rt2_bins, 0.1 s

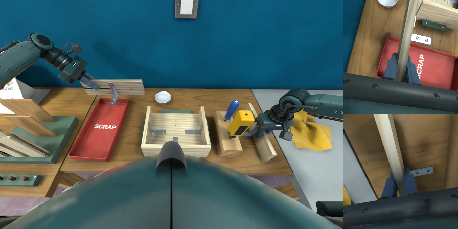R 397 -382 828, -1 0 -100, -1 100 0, 15. L 571 327 952, 0 -57 -82, -100 2 -1, 15. Base. Head 0 52. Camera 105 0 1344, 62 0 -79, 0 -100 0

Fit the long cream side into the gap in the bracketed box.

0 128 128 136 128 128 128 255 128 128 128 128 128 128 255 128 128 128 128 128
